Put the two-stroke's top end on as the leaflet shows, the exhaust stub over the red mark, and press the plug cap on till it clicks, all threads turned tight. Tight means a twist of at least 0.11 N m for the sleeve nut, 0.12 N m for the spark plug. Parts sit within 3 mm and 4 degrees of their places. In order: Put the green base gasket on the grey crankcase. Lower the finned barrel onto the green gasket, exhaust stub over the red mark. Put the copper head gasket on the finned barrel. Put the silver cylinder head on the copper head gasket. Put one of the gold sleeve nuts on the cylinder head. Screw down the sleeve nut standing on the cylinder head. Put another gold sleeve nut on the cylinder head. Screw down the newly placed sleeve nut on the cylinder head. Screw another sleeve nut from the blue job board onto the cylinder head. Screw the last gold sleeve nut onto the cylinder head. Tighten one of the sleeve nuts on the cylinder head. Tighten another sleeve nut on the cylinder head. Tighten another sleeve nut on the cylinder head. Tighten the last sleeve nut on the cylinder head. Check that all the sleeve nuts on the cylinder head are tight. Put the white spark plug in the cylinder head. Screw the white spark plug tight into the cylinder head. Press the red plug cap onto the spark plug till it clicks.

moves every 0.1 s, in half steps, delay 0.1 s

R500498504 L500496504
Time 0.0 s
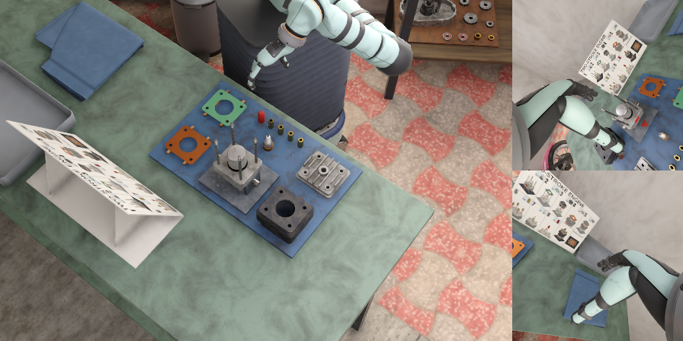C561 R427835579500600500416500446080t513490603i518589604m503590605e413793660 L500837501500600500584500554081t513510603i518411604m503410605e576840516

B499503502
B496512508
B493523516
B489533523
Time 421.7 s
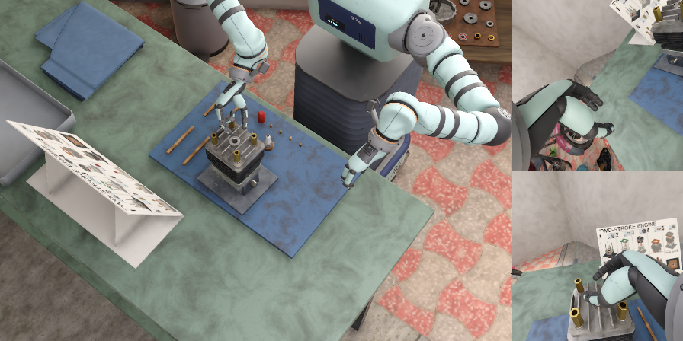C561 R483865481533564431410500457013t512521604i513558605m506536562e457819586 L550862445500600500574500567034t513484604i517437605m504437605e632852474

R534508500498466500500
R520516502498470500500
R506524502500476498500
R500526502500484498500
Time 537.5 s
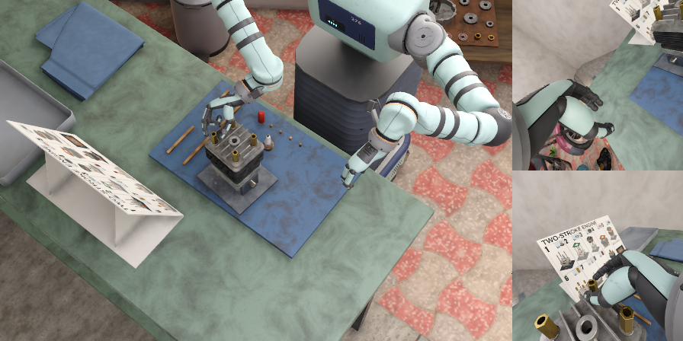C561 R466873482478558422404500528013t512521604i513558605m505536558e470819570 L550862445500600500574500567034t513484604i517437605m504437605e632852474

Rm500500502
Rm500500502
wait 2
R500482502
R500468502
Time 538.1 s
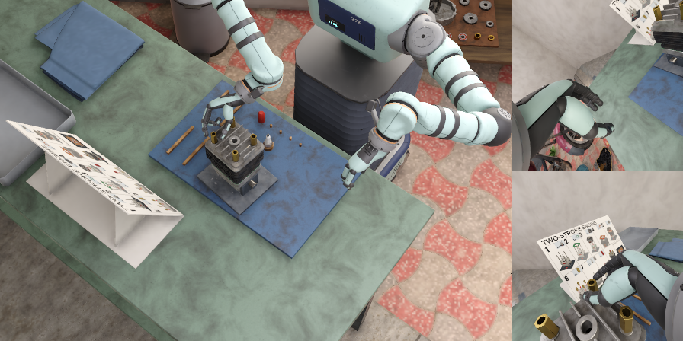C561 R466873482478558422404500528014t512521605i513558606m506536562e470819570 L550862445500600500574500567034t513484604i517437605m504437605e632852474

R506460496500492500500
R514462488500482500500
R518474482500474500500
R522490478500468500500
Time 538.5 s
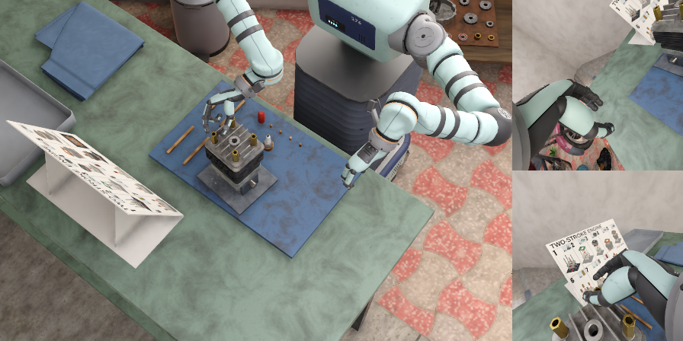C561 R468866480483559421402500521014t512521605i513558606m506536562e469816573 L551862445500600500574500567034t513484604i517437605m504437605e632852474

R526498474500466500500
R526496474500466500500
R526496474500466500500
R524498476498464500500
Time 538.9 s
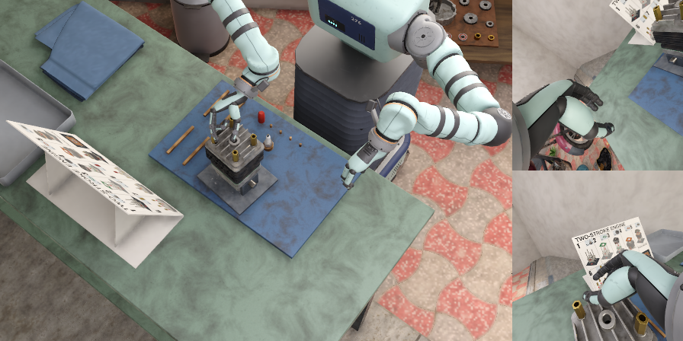C561 R474865474503559419400500496014t512521605i513558606m506536562e466819574 L550862445500600500574500567034t513484604i517437605m504437605e632852474

R518506482498466500500
R510514490500468500500
R504522496500474500500
R498524500500480498500
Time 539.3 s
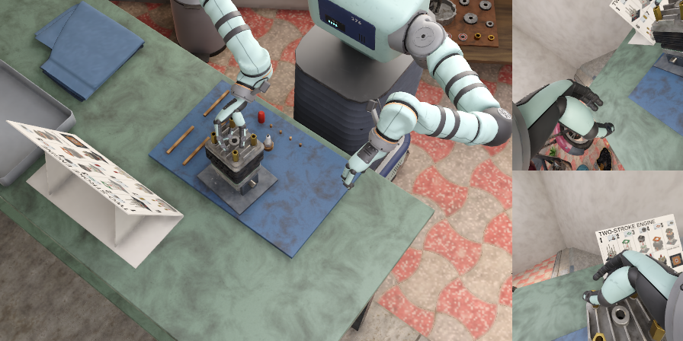C561 R479868469525559424405499469014t512521605i513558606m506536562e460826576 L550862445500600500574500567034t513484604i517437605m504437605e632852474

R498522502500488498500
R500518504
R500510504
hold
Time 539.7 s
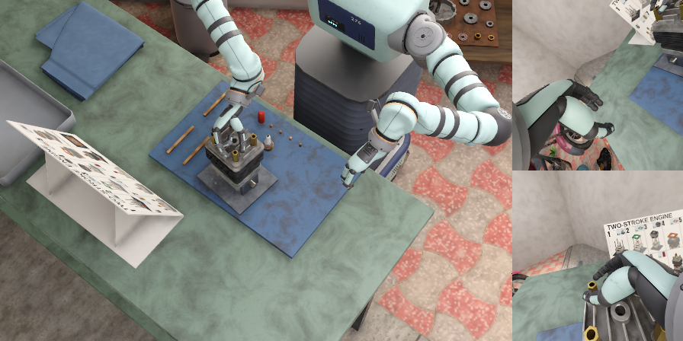C561 R479872469531559426408500462014t512521605i513558606m506536562e458829576 L550862445500600500574500567034t513484604i517437605m504437605e632852474

hold
hold
Rt500506500i500494500
hold
Rt501506500i501493500
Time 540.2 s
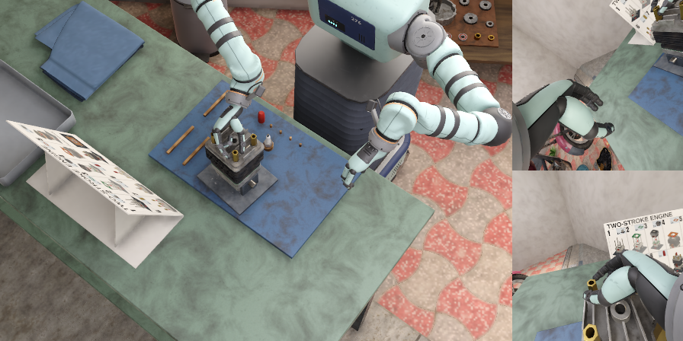C561 R479873469531559426408500462008t512525605i513554606m506536562e457829576 L550862445500600500574500567034t513484604i517437605m504437605e632852474

Rt501506500i501493500
Rt501503500i501494500
Rt500502499i500497499
Rt501513495i502486494m500500499
Rt503525489i505476488m500500497
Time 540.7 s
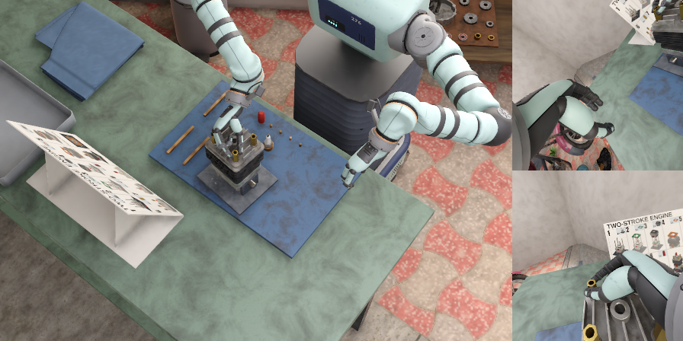C561 R479873469531559425408500462004t513527605i513550606m506536562e457829576 L550862445500600500574500567034t513484604i517437605m504437605e632852474

Rt504532484i506470483
Rm500500497
Rm500500497
hold
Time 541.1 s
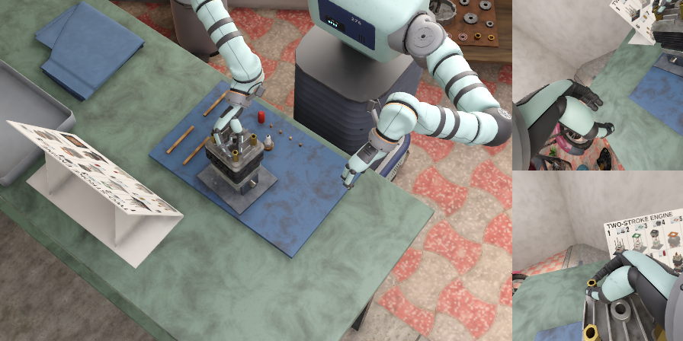C561 R479873469531559426408500462001t512529604i514549605m506536559e457829576 L550862445500600500574500567034t513484604i517437605m504437605e632852474

R500496504m500500497
hold
hold
R502496504500514500500m500500498e516490486
R504496506498528500500
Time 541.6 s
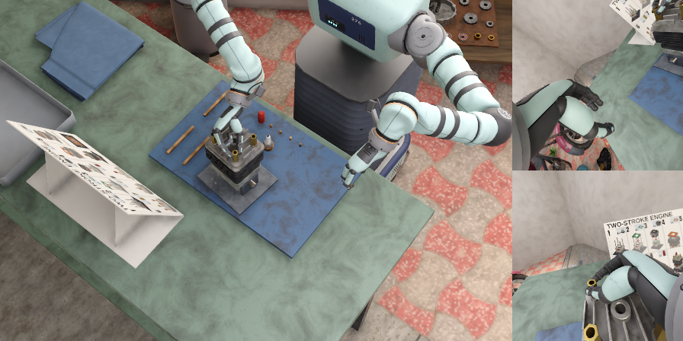C561 R479873469531559426408500462001t512529604i514549605m506537556e457829576 L550862445500600500574500567034t513484604i517437605m504437605e632852474

R504496506498532502500
R504496504500534502500m500501498
R502496506500534500500
R502496506500532500500t507529486
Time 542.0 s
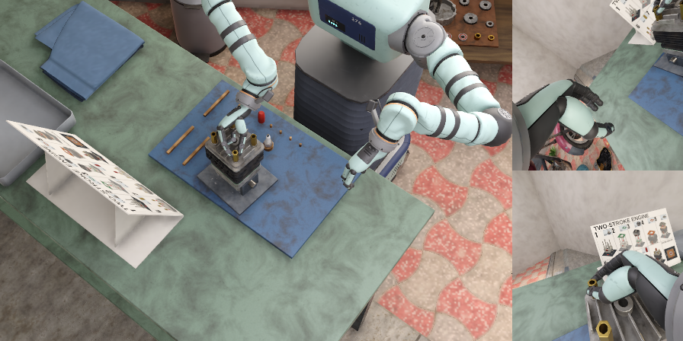C561 R479873469513559420401500484001t511530604i514549606m506537554e465825570 L551862445500600500574500567034t513484604i517437605m504437605e632852474

R500498506500520500500
hold
hold
hold
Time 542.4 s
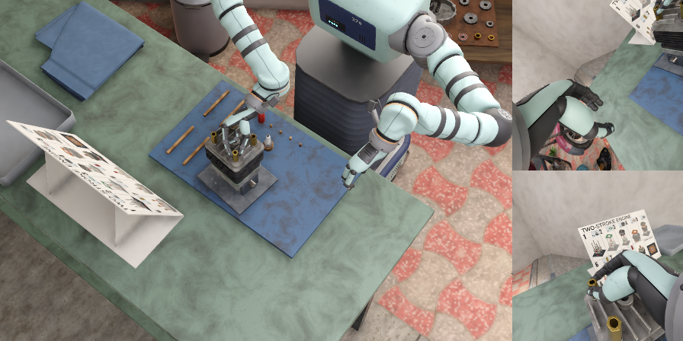C561 R480873469501559419400500499001t510530603i514550606m506538553e470823566 L551862445500600500574500567034t513484604i517437605m504437605e632852474

R498496504500516500500
R500496504500530500500
R500498504500522502500t509528486
hold
